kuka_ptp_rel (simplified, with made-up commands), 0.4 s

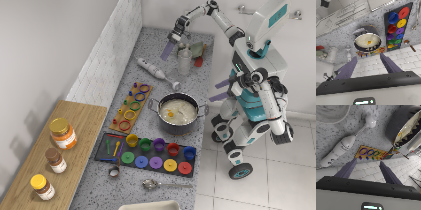R joints 138 72 -124 111 102 -51 54, 541 -277 1120, 61 37 -70, 10 84 53, 90. L joints 102 63 -45 118 108 -96 24, 403 206 1256, 52 -42 -74, 64 77 1, 90. Torso joints 364. Base. Camera 924 1051 2320, -16 -61 -77, -97 26 -1

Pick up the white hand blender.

R: PTP_REL {A1 -5.77, A2 -7.72, A3 2.00, A4 -10.77, A5 3.57, A6 -8.89, A7 6.27}
